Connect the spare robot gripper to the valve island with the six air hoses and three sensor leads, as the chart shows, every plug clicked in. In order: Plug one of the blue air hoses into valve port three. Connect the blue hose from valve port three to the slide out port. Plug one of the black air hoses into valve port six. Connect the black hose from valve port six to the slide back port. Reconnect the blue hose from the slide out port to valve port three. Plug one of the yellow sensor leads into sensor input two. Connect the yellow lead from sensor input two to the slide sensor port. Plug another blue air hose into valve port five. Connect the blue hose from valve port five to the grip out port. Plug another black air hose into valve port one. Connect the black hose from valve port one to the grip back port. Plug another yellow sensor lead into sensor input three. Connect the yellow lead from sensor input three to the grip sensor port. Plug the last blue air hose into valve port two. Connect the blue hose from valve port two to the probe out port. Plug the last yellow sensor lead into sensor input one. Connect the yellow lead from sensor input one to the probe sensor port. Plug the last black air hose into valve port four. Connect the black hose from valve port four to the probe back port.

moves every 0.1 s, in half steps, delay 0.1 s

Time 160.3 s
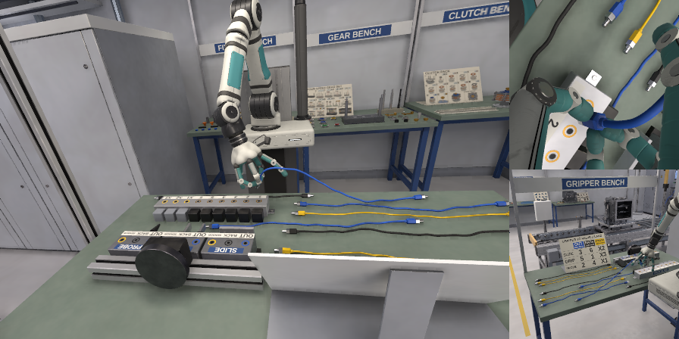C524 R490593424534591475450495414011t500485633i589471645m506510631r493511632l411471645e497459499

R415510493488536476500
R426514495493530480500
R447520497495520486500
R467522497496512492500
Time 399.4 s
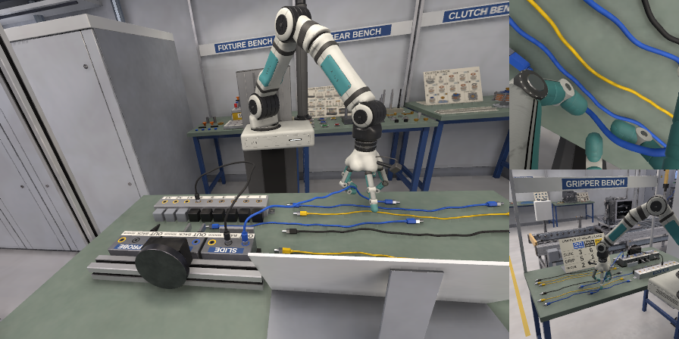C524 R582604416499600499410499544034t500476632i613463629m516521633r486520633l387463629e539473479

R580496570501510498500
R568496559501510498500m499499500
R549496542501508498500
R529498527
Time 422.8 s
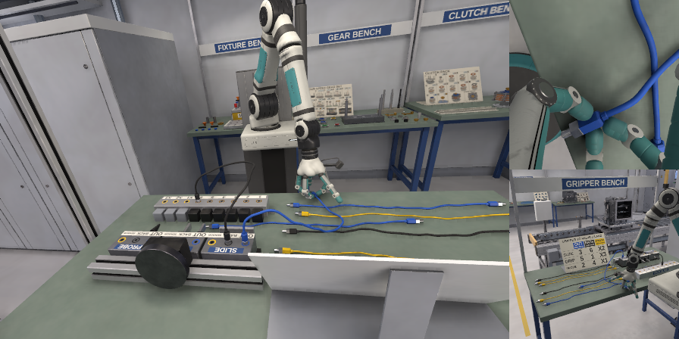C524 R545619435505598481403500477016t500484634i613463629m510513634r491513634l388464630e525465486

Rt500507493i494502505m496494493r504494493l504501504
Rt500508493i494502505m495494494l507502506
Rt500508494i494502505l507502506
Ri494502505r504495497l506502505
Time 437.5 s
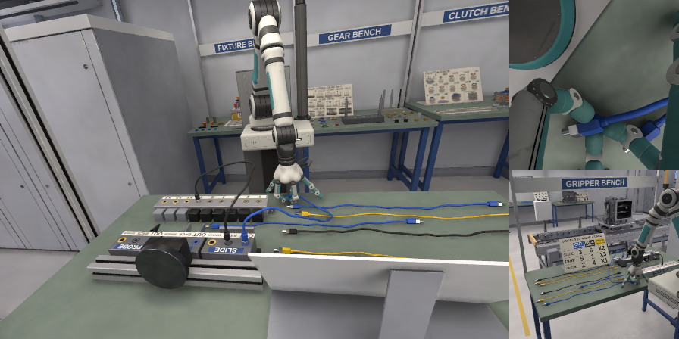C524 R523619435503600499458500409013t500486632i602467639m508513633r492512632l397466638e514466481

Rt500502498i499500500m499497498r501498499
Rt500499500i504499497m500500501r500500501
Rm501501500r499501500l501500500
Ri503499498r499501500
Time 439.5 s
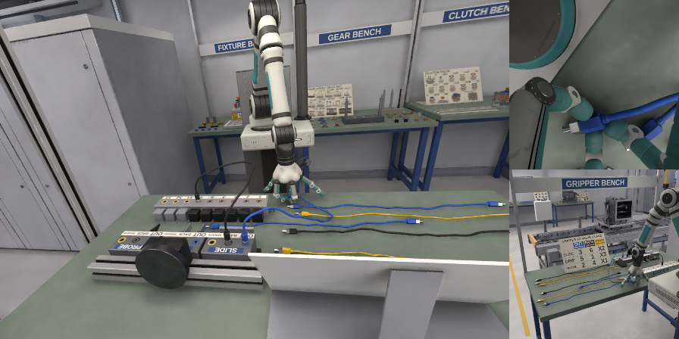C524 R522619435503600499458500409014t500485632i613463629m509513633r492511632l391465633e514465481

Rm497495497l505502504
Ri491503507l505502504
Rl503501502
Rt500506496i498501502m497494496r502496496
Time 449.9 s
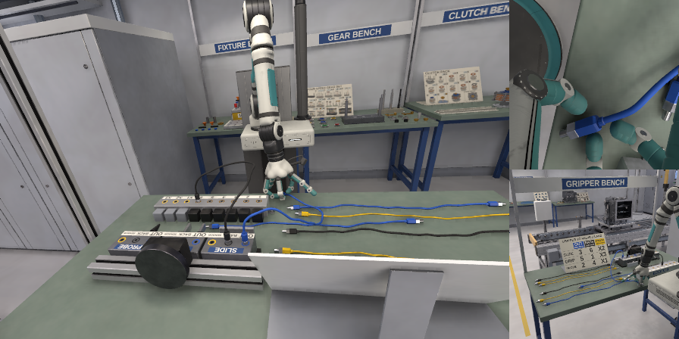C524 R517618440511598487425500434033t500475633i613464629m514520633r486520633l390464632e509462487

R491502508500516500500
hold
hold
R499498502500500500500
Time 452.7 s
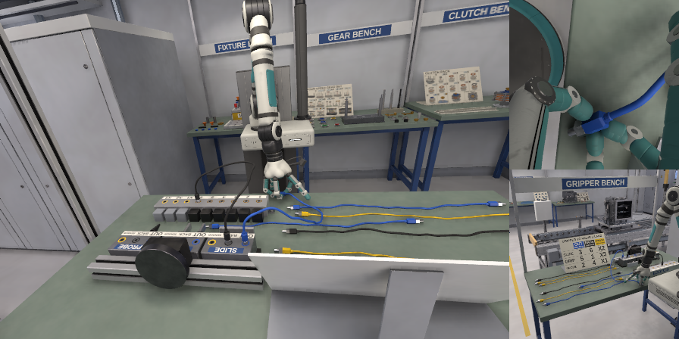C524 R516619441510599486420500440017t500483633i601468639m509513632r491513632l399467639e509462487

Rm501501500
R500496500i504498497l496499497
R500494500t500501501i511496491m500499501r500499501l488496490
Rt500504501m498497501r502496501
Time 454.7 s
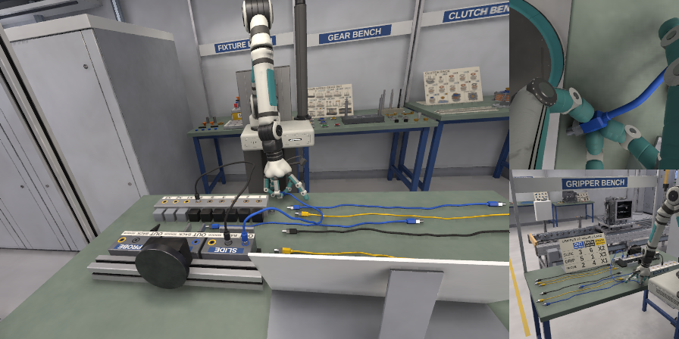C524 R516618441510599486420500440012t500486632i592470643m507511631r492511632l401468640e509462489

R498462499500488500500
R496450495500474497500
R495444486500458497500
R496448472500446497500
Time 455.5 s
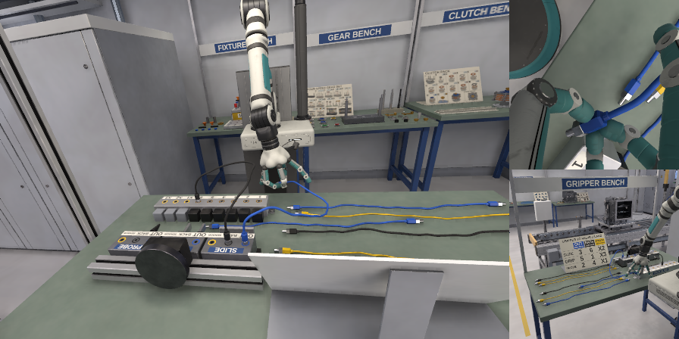C524 R516603430521598494466501406012t500486632i590471645m507511632r493511632l402468641e506460493

R492526471496474495500
R492524487497486498500
R494518498t500511491m497492495r504490493
R496510502
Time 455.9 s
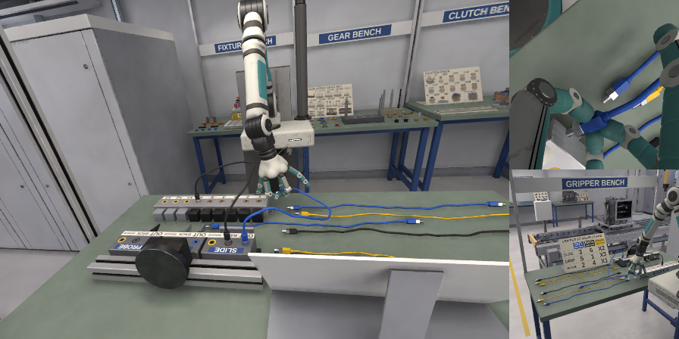C524 R515608424524597496484500401012t500486632i590471645m507511632r493511632l402468641e505464485

R498504503
hold
hold
hold
R494504505
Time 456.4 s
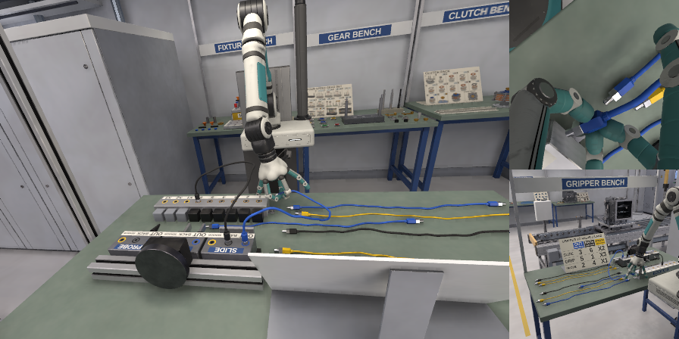C524 R514609425524597496483500401011t500486632i590471645m507511632r492511632l402468641e505464484

R487508508
R480506507
R475502506
R482498504
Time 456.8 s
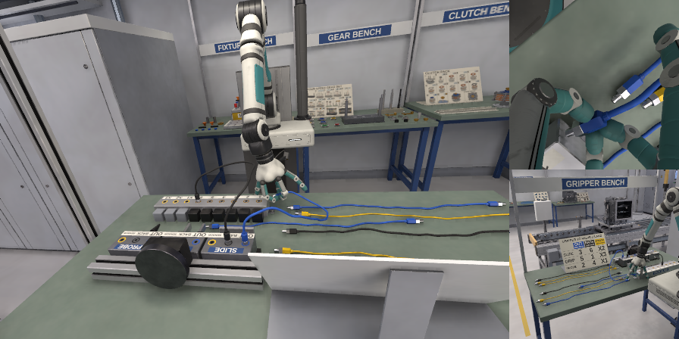C524 R510611426524597496483500401011t500486632i590471645m507511632r493511632l402468641e503464483

R490494500
R492492497m497492495r502490493
R492490497
R490488497
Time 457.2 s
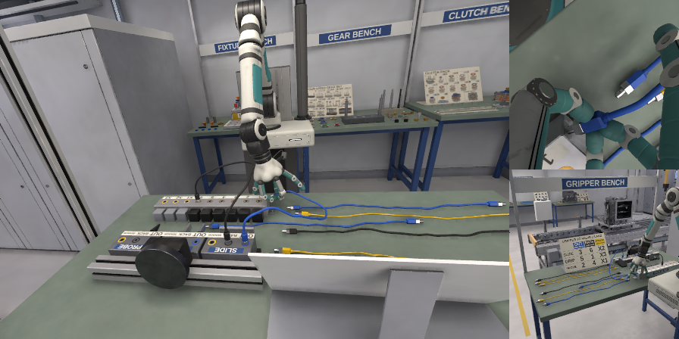C524 R510610425524597496483500401011t500486632i590471645m507511631r492511633l402468641e503464484

R488486499
Rm499492496
R493496500
hold
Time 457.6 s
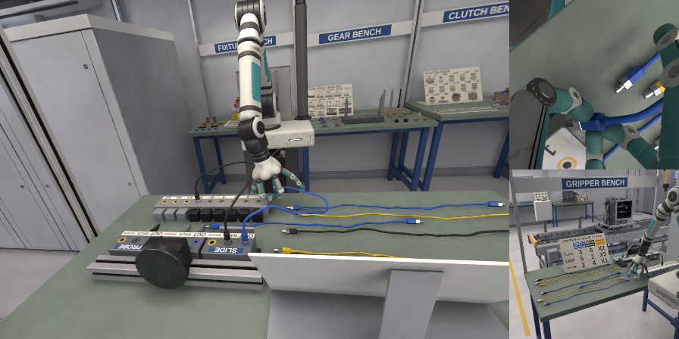C524 R509608425524597496483500401011t500485633i590471645m506511631r492511632l402468641e502464485

hold
hold
Rt500512490m501492497
hold
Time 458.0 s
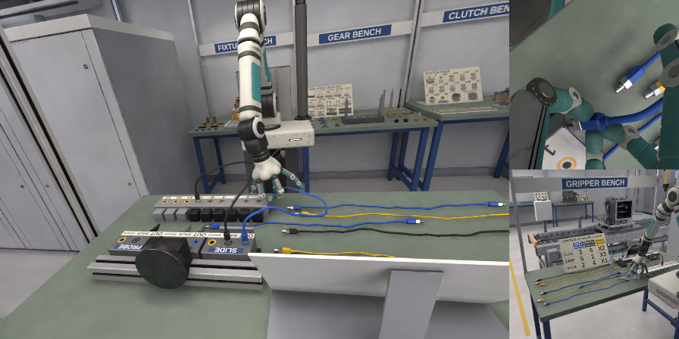C524 R509608425524597496483500401011t500485633i590471645m506511631r493510632l402468641e502464485

R491494498
R488490496
R486490495
R485490496
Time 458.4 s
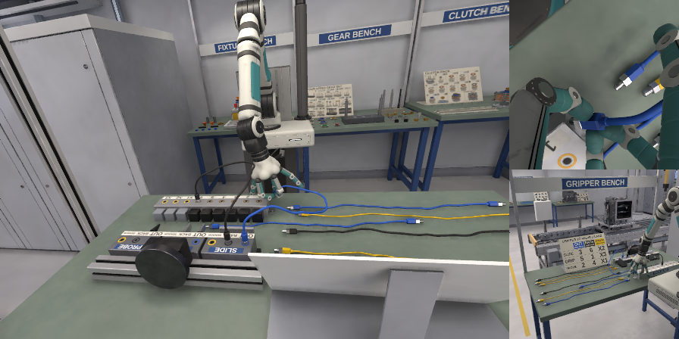C524 R508607424524597496483500401011t500485633i590471645m507510631r493511632l402468641e502463485

R487490498
R485492496t500513489r500490494
R487494498
hold
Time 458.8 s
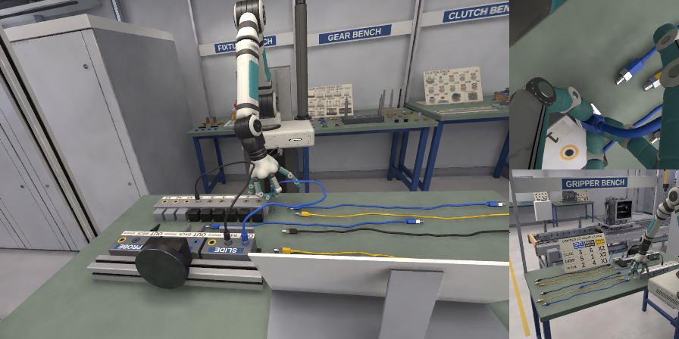C524 R507606424524597496483500401011t500484633i590471645m507510631r493511633l402468641e502463486

hold
Rt500514488m501493497r500489492
hold
hold
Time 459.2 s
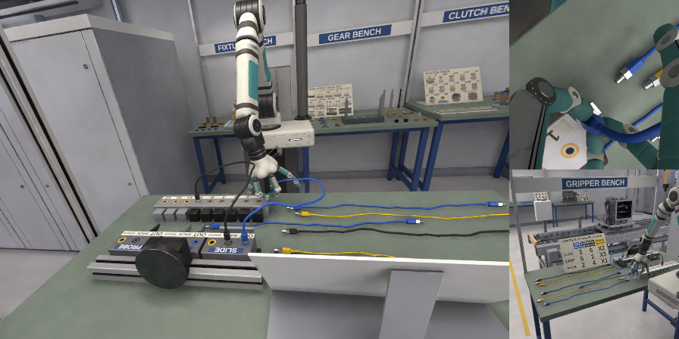C524 R507606424524597496483500401011t500484633i590471645m507510631r493511633l402468641e502463486

hold
R496496499
R498492499m501494498r499488493
R503480502
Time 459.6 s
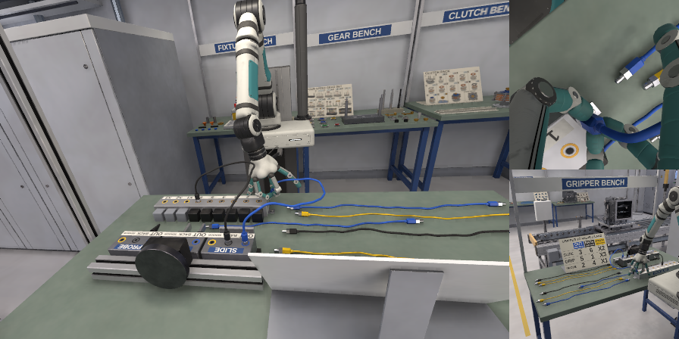C524 R507606424524597496483500401012t500484633i590471645m507510631r493511632l402468641e502463486

R507468510
R508458529
R506454545500500500500t500511491i499500500m503496499r497491496
R493456555500506497500
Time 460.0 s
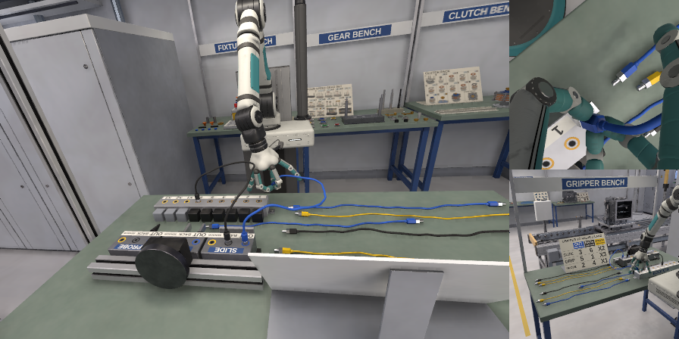C524 R508598429524597495483500401012t500484633i589471645m508510633r493511632l402468641e504459497

R478462559499512494500l499500499
R453470555497518490500t500512489m501494497
R433476545497524488500t500513489r498491495
R419482531495530484500t500514488m499492495r499490494
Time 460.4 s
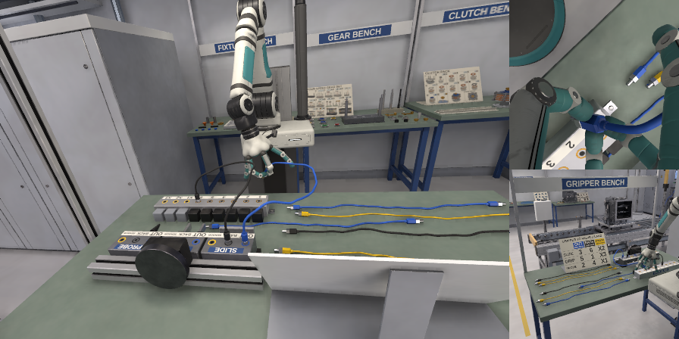C524 R500591440529595490470499405013t500485633i589471645m509511633r492511632l404469643e504456511

R413488519493532482500r499489494
R409492504492534481500
R411496488490534480500
R423502472489530482500
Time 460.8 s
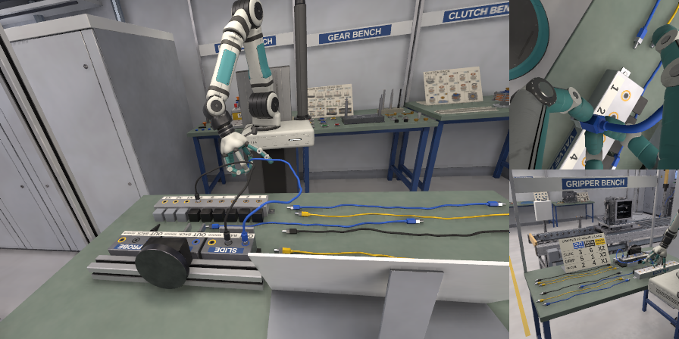C524 R481589441539589475447499415012t500485633i589471645m509511633r492511632l405469643e498457509

R442508461491526486500t500512491m493492492r506492493
R466514449494516491500
R486518442496508495500
R498524443
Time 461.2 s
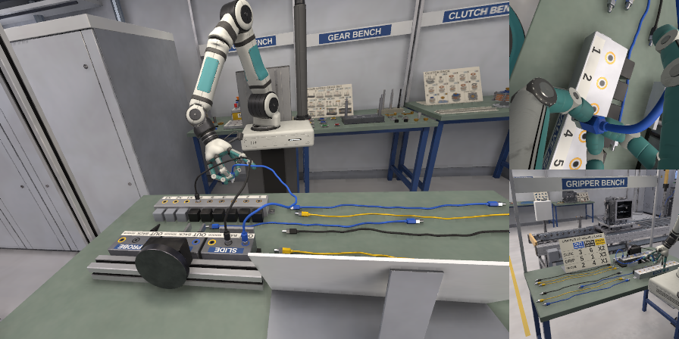C524 R473592428542584466437500423012t500485633i589471645m507511632r493511632l405469643e489460500

R501528453
R503528467
R502526481
R502518494
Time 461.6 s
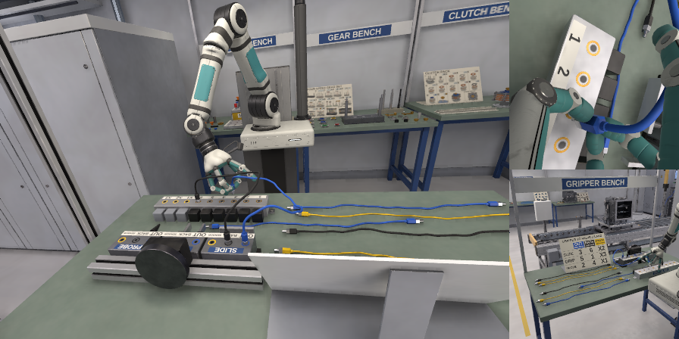C524 R473598422542584466437500423012t500485633i588471645m507511632r493511632l405469643e484464492

R500512500
hold
hold
hold
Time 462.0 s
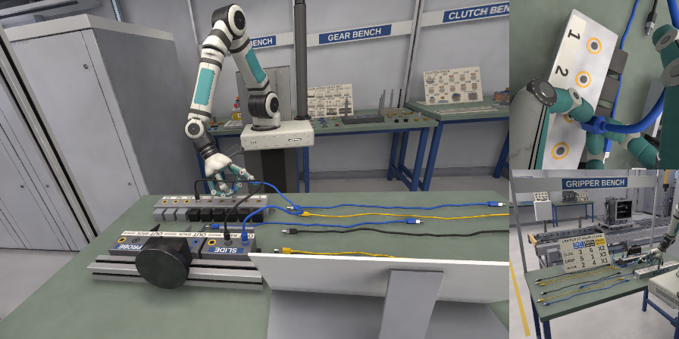C524 R473600422542584465437500423012t500485633i588471645m507511632r493511632l405469643e483465491

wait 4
R503508500496500502500
R506518499492500507500
R503518500
R502510501
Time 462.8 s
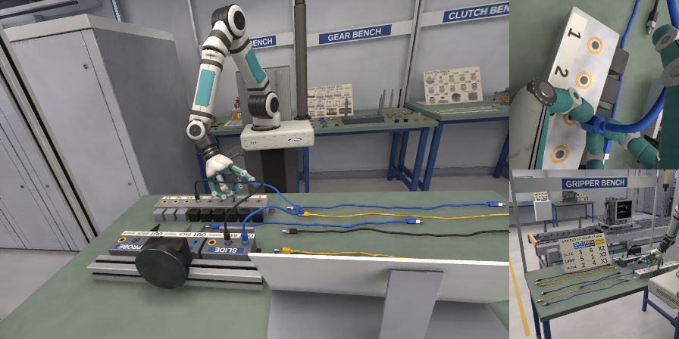C524 R474602421540584463437496423012t500485633i588471645m507511632r493511632l405469643e483465490

R498504503498502499500
hold
R496502505498500499500
R496502505
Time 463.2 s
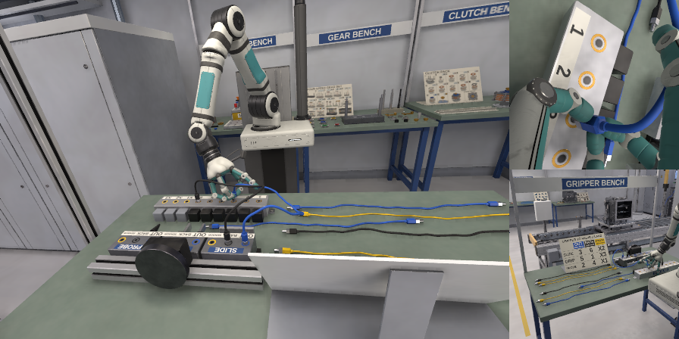C524 R473603422540583462436495423012t500485633i588471645m507511632r493512632l405469643e482466489

R495502504498500499500
R495502504
R494502505503500502500
R491502508507500508500
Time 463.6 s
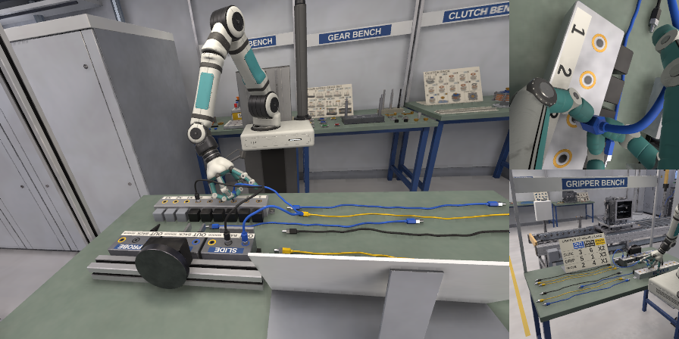C524 R473603422540583462436495423011t500485632i588471645m507511632r494512632l405469643e482466489

R491502508510500513500
R490502510512502517500
R488504509516502519500
R491504506519502522500
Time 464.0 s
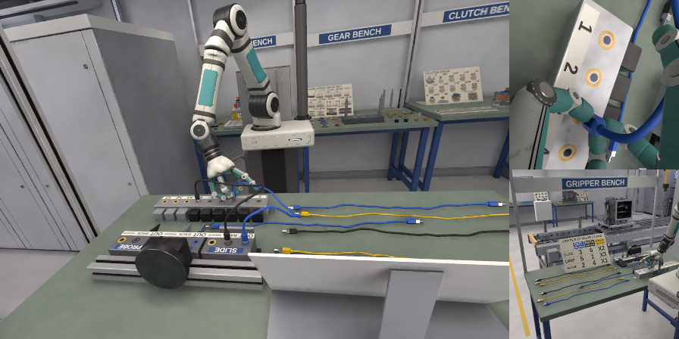C524 R472604424532589468436495423011t500485633i588471645m507510631r496513632l405469643e486464491

R495502504519500524500
R496500502519500524500
R496500502512502517500
hold
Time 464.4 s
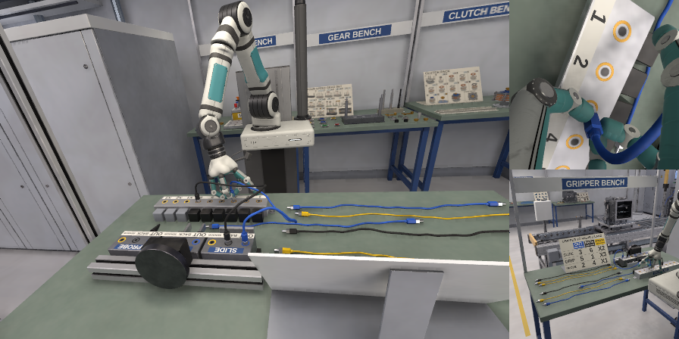C524 R471604424517597480437495423011t500486632i588471645m507510631r495512632l405469643e491463491

hold
R499500502
hold
hold
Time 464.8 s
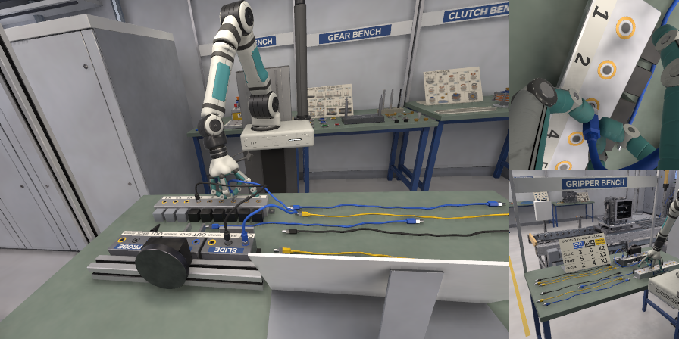C524 R471604424516597481436495423010t500486632i588471645m507509630r494512632l405469643e491463491

hold
R502500501507500508500
R504500498515500514500
R507500498517500518500t500510493m496495496r503491494
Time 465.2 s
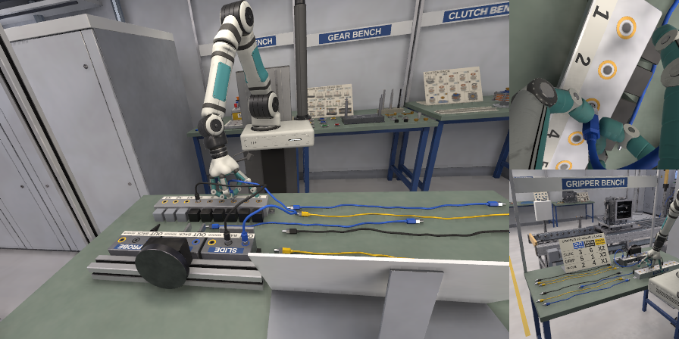C524 R471604424512598484436495423010t500486632i588471645m507509630r494513632l405469643e492463490

R505500496517500518500t500511492m496494495r504490493
R503500500512500511500m495494495
hold
hold
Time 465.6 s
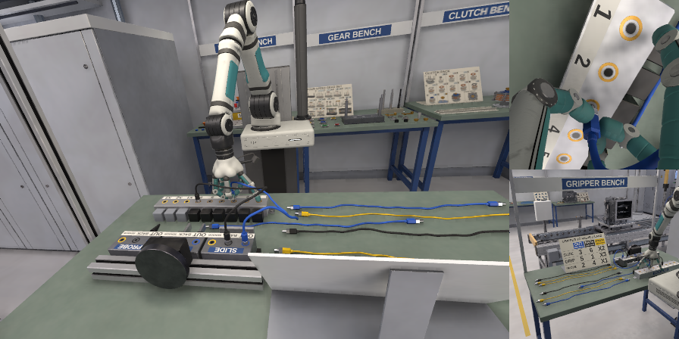C524 R472604424503600494437497423010t500486632i588471645m507509631r494513632l405469643e494463488

R500500503500500503500t500513490i501499500m494492493r505488491
R502500501502500504500t500519484i502499499m491488488r508484486l495498497
R502504501t500519483i501500500m490487487r509483485
R499508502
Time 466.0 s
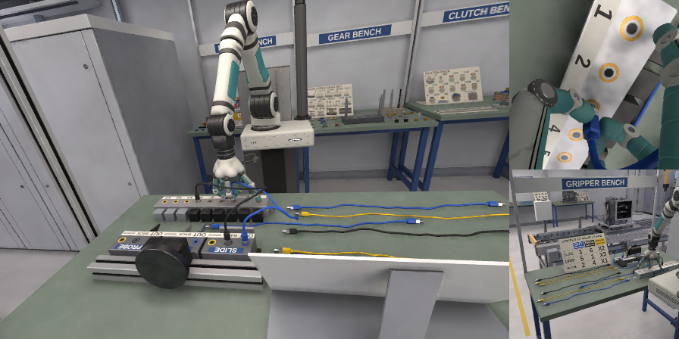C524 R472604424501600495437496423010t500487632i590471645m507509631r494513632l404469642e495463488

R499512502i499500500
R499514502
R499512502
R499512502
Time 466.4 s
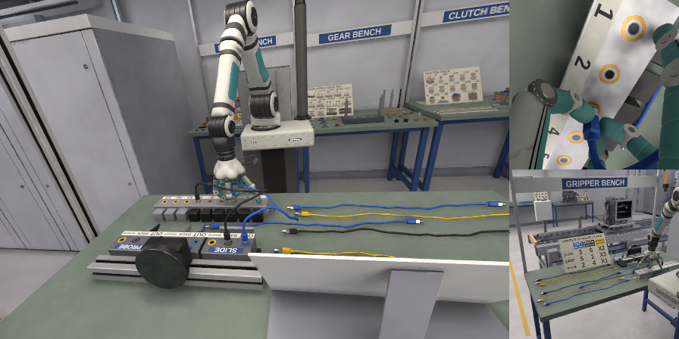C524 R472605424501600495437496423010t500487632i589471645m507509631r494513632l402468641e494464487

R500514503
R500514503500500500500
hold
hold
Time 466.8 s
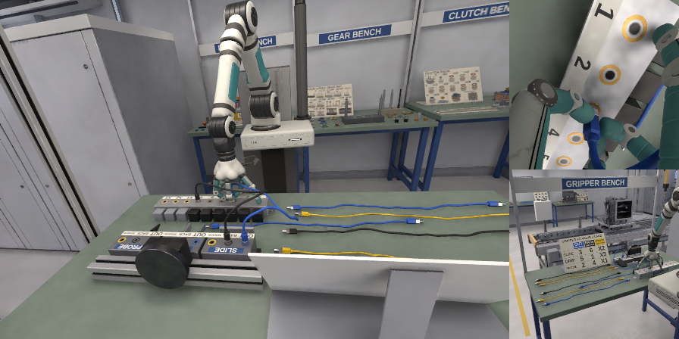C524 R472606424500600494437496423010t500487632i589471645m507509631r495513632l401468641e494464486

R499516502
R499518502
R499516502
hold
hold
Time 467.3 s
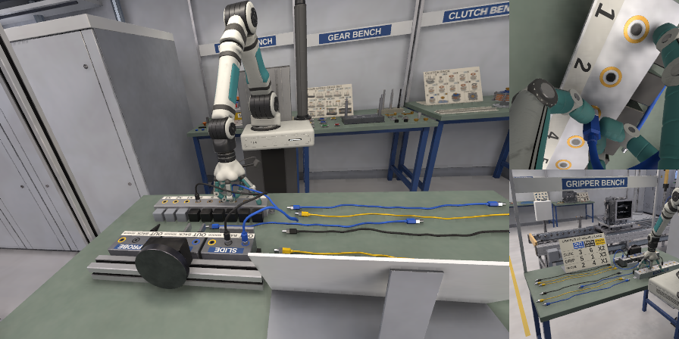C524 R472607424501600494437496423010t500487632i589471645m507509631r495512632l401468641e494464486

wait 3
R499508502t500518484r508484486l498500499
R499504502t500513490i507498497m493492492r505488491l496499497
R499496502t500501497i517495490m500501499r498498498l493498495
R496486505t500498501i520494487m502503502r496500501l488496490
R492468514498500499500t500494501i513496491m504507502r493504501
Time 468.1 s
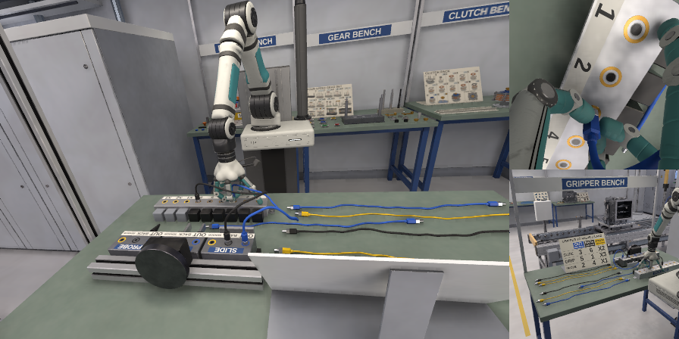C524 R472607424501600495437497423011t500486631i600467639m508510630r495512632l396466637e494464486

R483450525497500498500t500496501i511497491m503505502r494502500l493498494
R472440547496500495500t500495500i507498494m504506501r495503499
R466442562499500492500t500494500i504499497m504507500r496505500l497499497
R464448568498500489500t500492500m505507500r495507500
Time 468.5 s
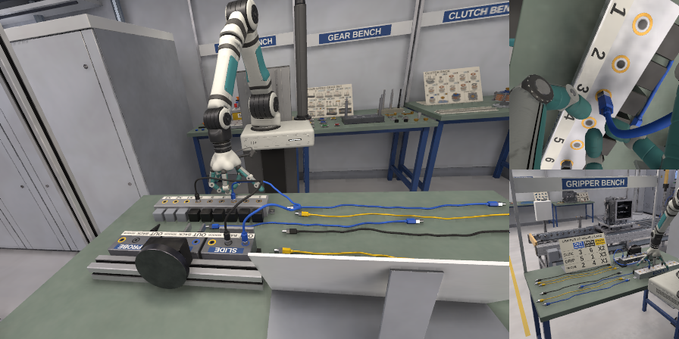C524 R468596431504600493437497423024t500480633i614463628m512517633r488516632l388464630e496459500

R466458565497500490500t500490500i499500501m505507500r495508500
R474470551498500493500t500491501m505506501r495508501
R483480532499500494500
R491490516m502502500
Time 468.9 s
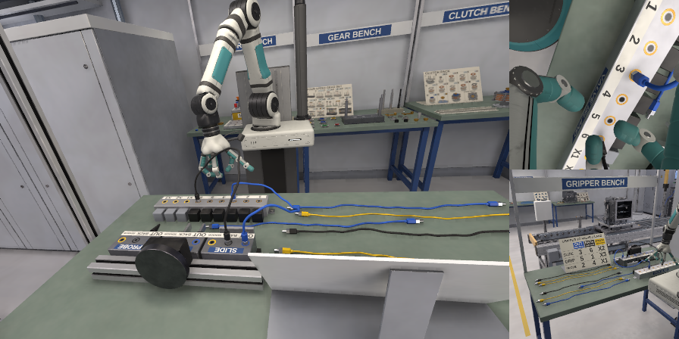C524 R462588443510599490437499423046t500469633i613463629m518525633r482524633l387463629e499456509

hold
hold
hold
hold
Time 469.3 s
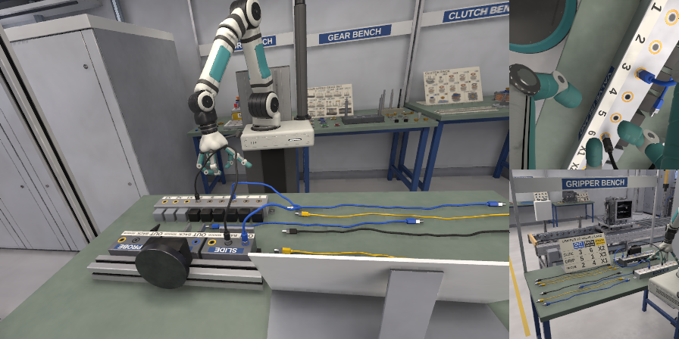C524 R461588444511599491437500423049t500467634i613463629m519526633r481526633l387463629e499456510

hold
R499500502
hold
hold
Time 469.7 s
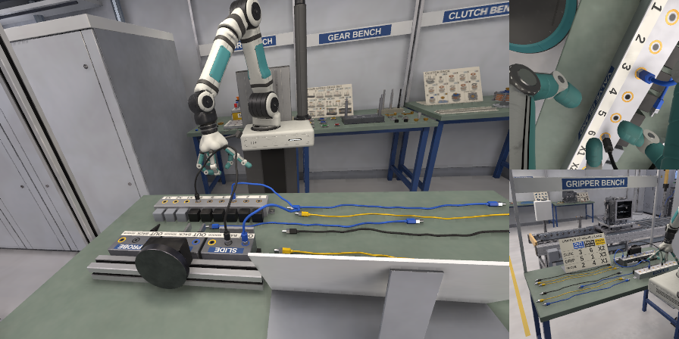C524 R461588444511599491437500423049t500467634i613463629m519526633r481526633l387463629e499456510

hold
hold
R513498502502496501500t500501499m499500499r500499499
R533496503500490503500t500502499m499499499r501499499
R561492506501482506500r501498499l501500501
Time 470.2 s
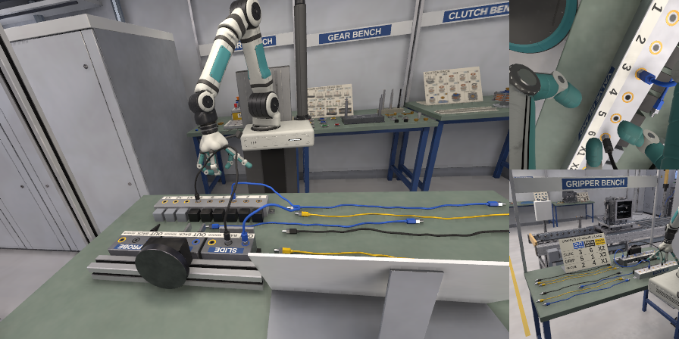C524 R463588444511599492438500421048t500468633i613463629m519526633r481526633l387463629e500456511

R584490508501474508500r501499500l501500500
R607488508503466510500r501499499
R621486509504462508500t500504498i497501502m497496498r503496498l504501503
R622488507505462506500t500501500i499500500m499498500r501498500l499500499
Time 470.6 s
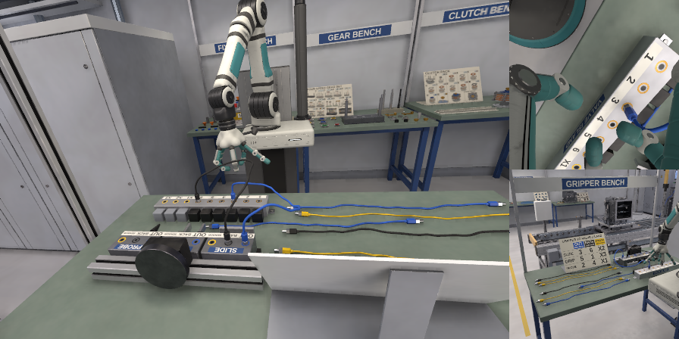C524 R483586445505600495456498410045t500470632i613463629m518525632r482525632l389464630e508455520

R617492501505464506500t500501500i500500499m499499500r501499500l499500500
R603504480504470505500t500508496i498501502m495493497r505493497l501500501
R587518458503480502500t500503501i502500499m499499501r501499501l499500499
R567534435503490500500t500502500i501500500m500499500r500500501l499500500
